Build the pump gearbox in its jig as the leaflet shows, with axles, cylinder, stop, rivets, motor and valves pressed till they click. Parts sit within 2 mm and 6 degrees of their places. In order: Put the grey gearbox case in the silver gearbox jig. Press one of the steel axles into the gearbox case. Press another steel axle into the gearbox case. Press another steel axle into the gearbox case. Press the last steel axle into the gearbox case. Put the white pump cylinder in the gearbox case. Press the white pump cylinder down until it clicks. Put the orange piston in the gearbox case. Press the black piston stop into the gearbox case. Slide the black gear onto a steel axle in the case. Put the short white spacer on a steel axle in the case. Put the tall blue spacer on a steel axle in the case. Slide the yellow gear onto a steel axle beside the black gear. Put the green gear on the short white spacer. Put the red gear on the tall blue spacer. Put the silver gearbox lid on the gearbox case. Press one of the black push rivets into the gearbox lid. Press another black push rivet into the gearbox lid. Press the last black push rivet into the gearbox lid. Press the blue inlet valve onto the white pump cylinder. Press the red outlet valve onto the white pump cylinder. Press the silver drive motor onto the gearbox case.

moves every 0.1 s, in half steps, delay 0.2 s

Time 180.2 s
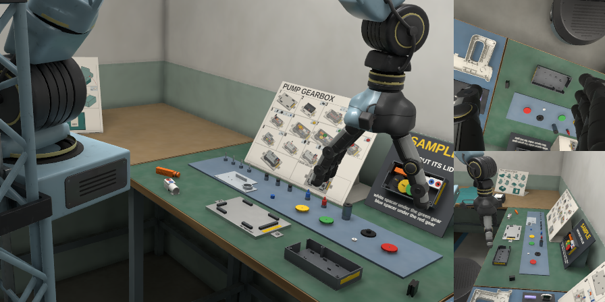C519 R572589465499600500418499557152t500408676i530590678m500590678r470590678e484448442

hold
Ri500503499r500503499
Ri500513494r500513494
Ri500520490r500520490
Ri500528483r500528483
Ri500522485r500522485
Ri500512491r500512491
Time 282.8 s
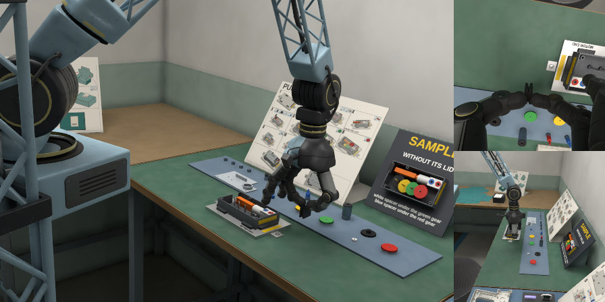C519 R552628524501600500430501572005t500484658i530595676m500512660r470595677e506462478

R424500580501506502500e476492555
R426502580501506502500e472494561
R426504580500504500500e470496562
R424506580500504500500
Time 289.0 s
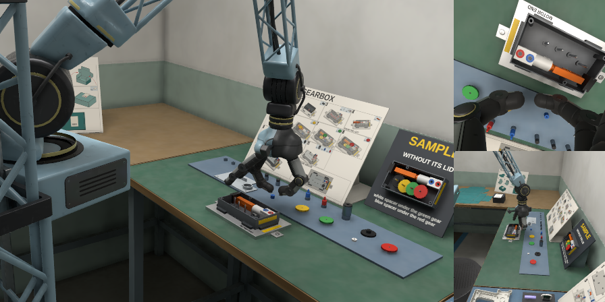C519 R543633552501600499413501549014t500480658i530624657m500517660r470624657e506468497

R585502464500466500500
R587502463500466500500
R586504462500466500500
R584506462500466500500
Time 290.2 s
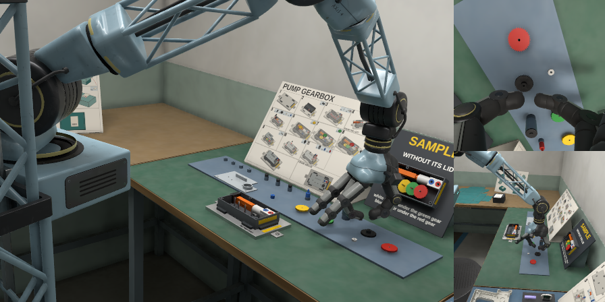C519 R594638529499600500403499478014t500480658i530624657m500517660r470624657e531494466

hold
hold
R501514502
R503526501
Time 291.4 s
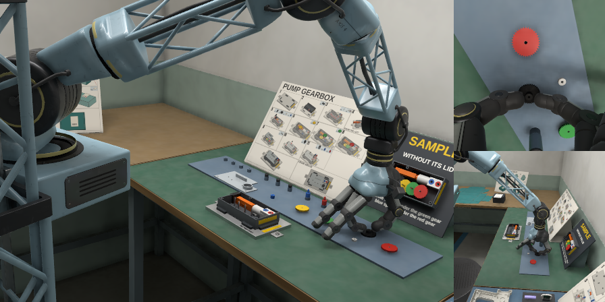C519 R596645529500600500403500476014t500480658i530624657m500517660r470624657e534500467

Rt500502500m500498500
Rt500505500m500495500
hold
Rt500505500m500495500
Rt500504500m500495500
Rt500499500m500499500
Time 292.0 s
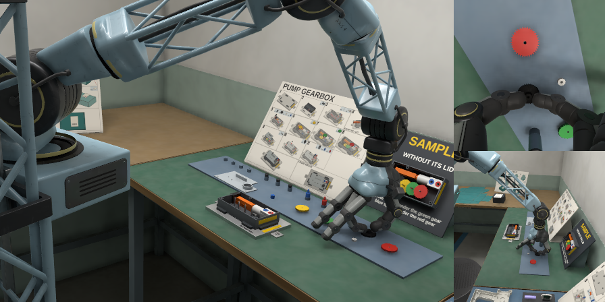C519 R596645529500600500403500476007t500484658i530624657m500514660r470624657e534500467

Rt500500498i500498502m500496497r500499501
Rt500501498i500494505m500495497r500496503
Rt500503498i500493506m500495497r500494505
Ri500492506r500494505
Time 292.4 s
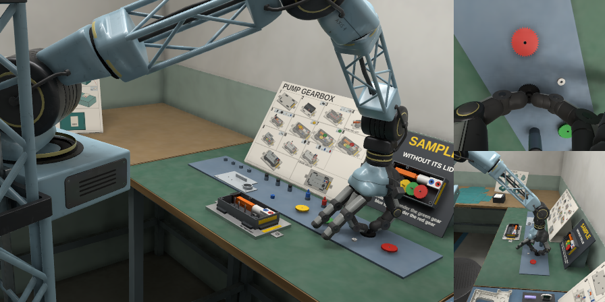C519 R596645529500600500403500476004t500484658i530624657m500512660r470624657e534500467

R500498500t500504498i500492506m500495498r500492506
R500492500t500505498i500492506m500494498r500492506
R498484501500502500500i500492505m500493497r500492506
R487468504500506500500i500492505r500492505
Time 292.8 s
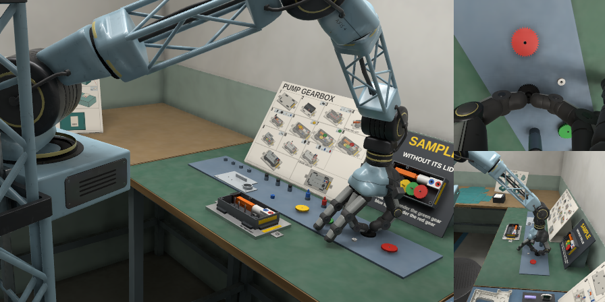C519 R596645529500600500403500476004t500484658i530615664m500512660r470617663e534500467

R469454509500510500500t500505497i500492505m500492496r500492505e479458497
R440452519500514500500i500492505r500494504e470446504
R419462525500516500500i500492504r500493504e463438516
R407472529500518500500i500493504r500495503
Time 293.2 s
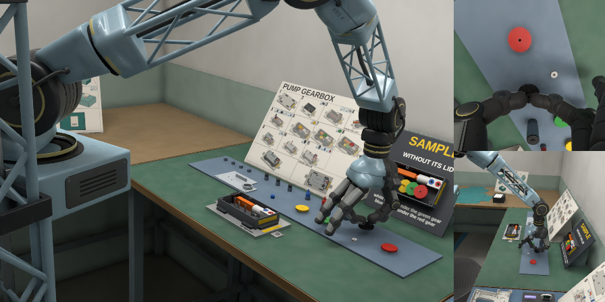C519 R593639530500600500402501480003t500485658i530606670m500512660r470607671e531494466

R402476529499520503500i500494503r500498501
R402482529499520503500r500498501
R403488530501518502500
R401490529501518502500
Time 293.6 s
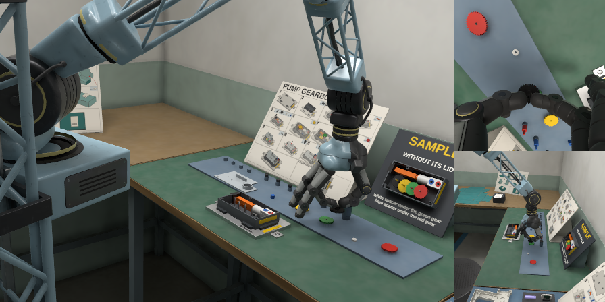C519 R574632536501600500400501494003t500485658i530597675m500512660r470601674e523480472

R401492529499518503500
R401496529499518503500
R402498531500520500500
R401500529500520500500
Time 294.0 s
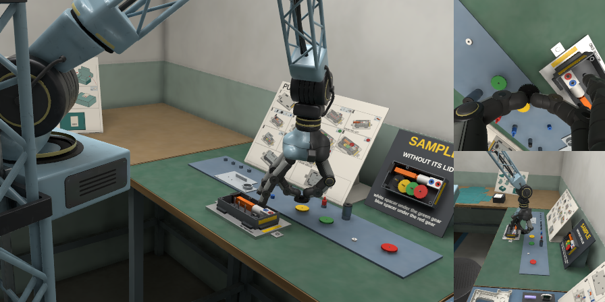C519 R552630542501600500400501508003t500485658i530595676m500512660r470600675e513470480

R401502529501518502500
R403506530501518502500
R409510528499518503500
R426516521498514501500
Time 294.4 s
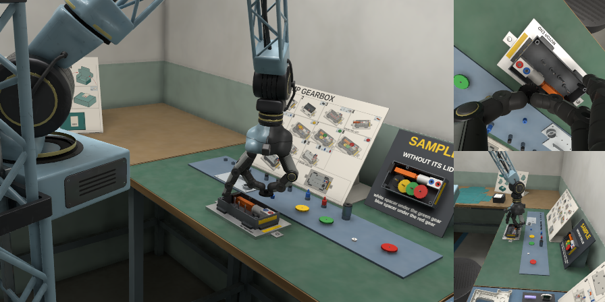C519 R531630549501600500403501523003t500485658i530595676m500512660r470600675e504463492

R452518515500508500500
R477512507
hold
hold
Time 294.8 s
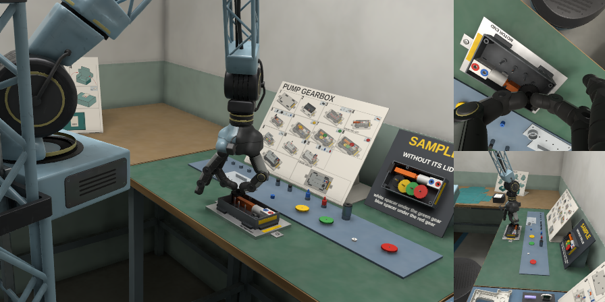C519 R515633554501600500406501533003t500485658i530595676m500512660r470600675e496461503

hold
hold
R500502500498500501500
R498508501496500500500
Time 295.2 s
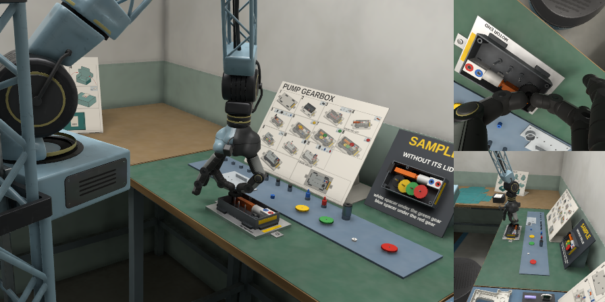C519 R514633554501600500406501533003t500485658i530595676m500512660r470600675e497461503

R499510503495500498500
R499506503
R500504500
R500504500
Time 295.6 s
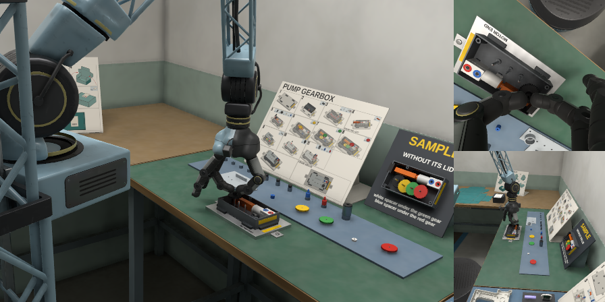C519 R514635554501600497406502533003t500485658i530595676m500512660r470600675e497462506

R500506500
R500506500
R500506500
R500508500
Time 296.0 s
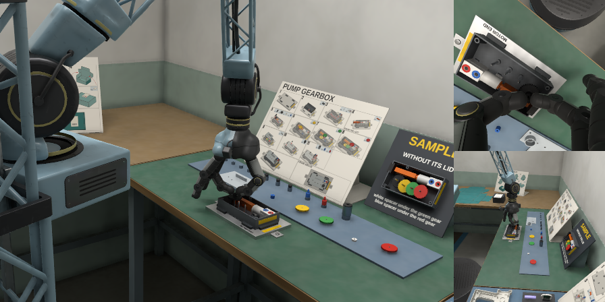C519 R514636554501600497406502533003t500485658i530595676m500512660r470600675e497463507

R500510500
R500512500
R500512500
R500510500
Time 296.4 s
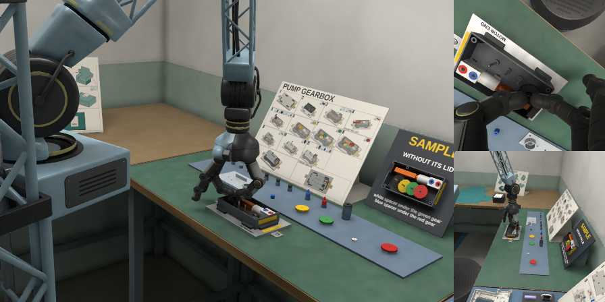C519 R514638554501600497406502533003t500485658i530595676m500512660r470600675e497464508

R500508500
hold
hold
hold
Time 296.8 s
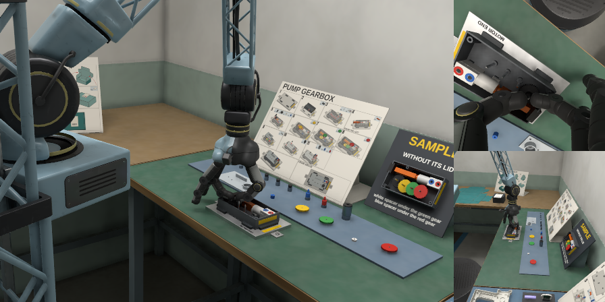C519 R514640554501600497406502533003t500485658i530595676m500511660r470600675e498465510

R500500500
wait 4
Rt500503498m500496498r500499500
Rt500501500m500499500r500499500
R500498500t500499500m500501500r500501500
Rr500501500
Rt500498500m500502500
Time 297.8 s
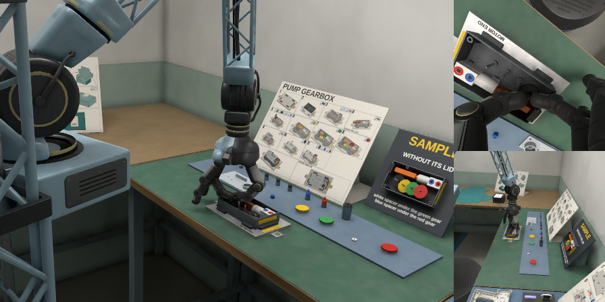C519 R514640554501600497406502533004t500485658i530595676m500512660r470598675e498465510

Rt500496500i500512494m500505500r500510494
Ri500517491m500505500r500513491
Ri500517490r500514491
Ri500513491r500513490
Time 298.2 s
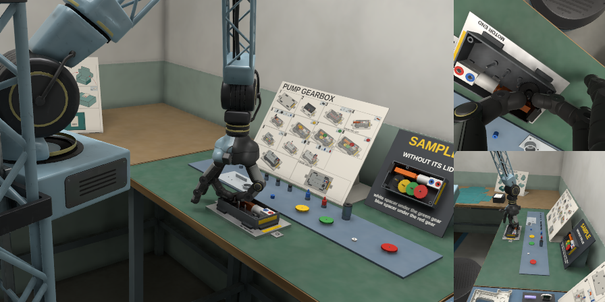C519 R514640554501600497406502533009t500482658i530601674m500515660r470604672e498465510

Ri500510493r500511492
Ri500508493m500501500
R500498500
R500494500i500502498
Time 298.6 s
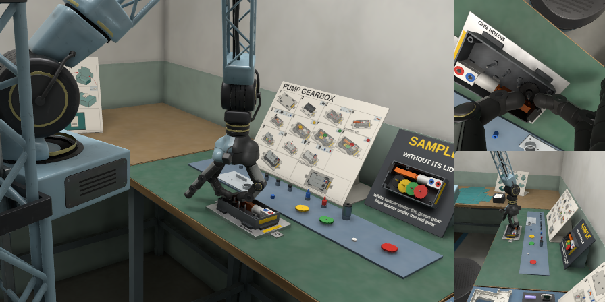C519 R514640554501600497406502533013t500481658i530619662m500517660r470621661e498465510

R499488498i500502498r500500499
R508484494r500501499
R529478486r500503497
R554478473i500505496r500503497
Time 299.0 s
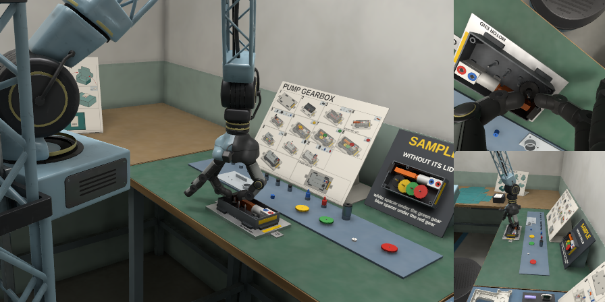C519 R514638554501600497406502533014t500480658i530616664m500518660r470621660e498464509

R577482462503498501500r500505496
R591490454i500506495
R597494452500498500500i500505496
R595496453500498500500i500505496
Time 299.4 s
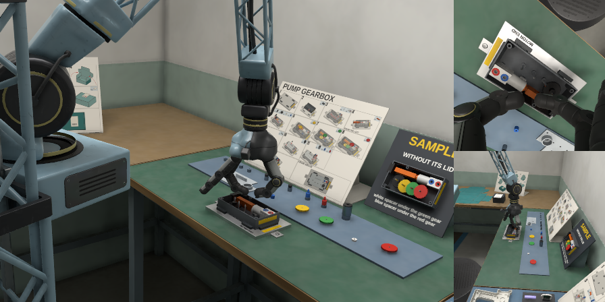C519 R527634548501600498405502532014t500480658i530619662m500518660r470621661e501463499

R595498453i500505496r500503497
R595502453502498499500
R595504453
R595506453500498500500
